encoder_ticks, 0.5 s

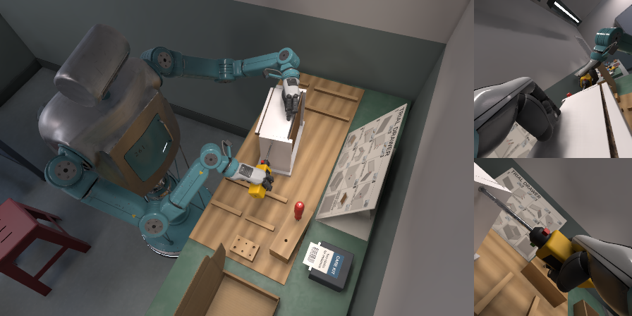R joints 53 -1 -53 97 -5 -88 50, 562 45 185, 31 5 -95, 95 8 32, 0, tips 19 54 99, 25 50 112, 5 41 99. L joints 37 42 2 82 108 -76 -50, 541 307 249, 24 -63 -74, -50 58 -65, 0, tips 21 -44 80, 17 -48 125, 6 -44 75. Torso joints 306. Base. Camera 795 -371 1172, -32 42 -85, 88 46 -11
2654,2032,1445,3149,1987,1043,2621,0,19,54,99,25,50,112,5,41,99,2467,2529,2076,2981,3276,1184,1481,0,21,-44,80,17,-48,125,6,-44,75,306,0,0,2048

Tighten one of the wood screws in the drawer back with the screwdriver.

2666,2031,1429,3138,1996,1046,2637,0,25,77,79,17,36,101,6,30,85,2463,2520,2070,2979,3268,1191,1475,0,21,-44,80,17,-47,125,6,-43,75,306,0,0,2048
